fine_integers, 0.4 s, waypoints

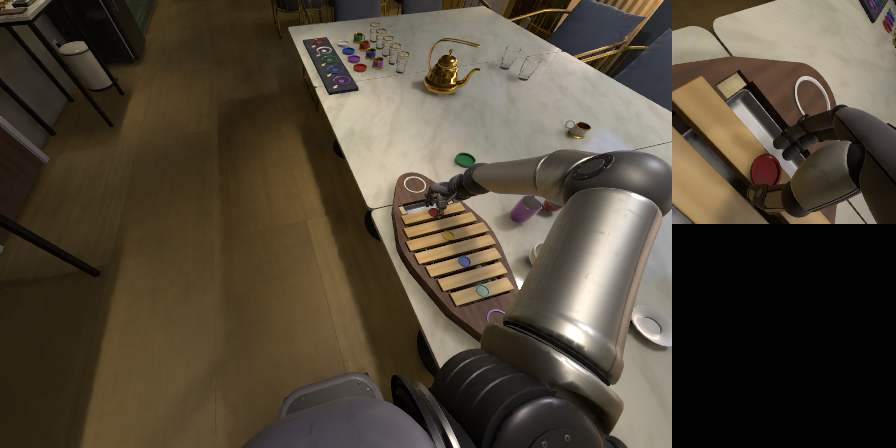R 511 -426 64, -15 -1 -99, 99 4 -15, 38, tips 14 15 105, 18 66 106, 3 65 106, -8 34 55. Base. Head -15 55. Camera 121 -22 675, 55 -15 -82, -26 -97 0
51092,-42558,6390,-21035,-21843,1707,3775,1364,1523,10524,1802,6583,10564,303,6533,10585,-809,3393,5521,0,0,0,-2616,9584

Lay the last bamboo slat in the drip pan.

46970,-38922,9485,-17831,-25238,816,3844,1379,1470,10529,1802,6683,10564,305,6605,10581,-790,3409,5519,-11,-8,1,-2616,9584
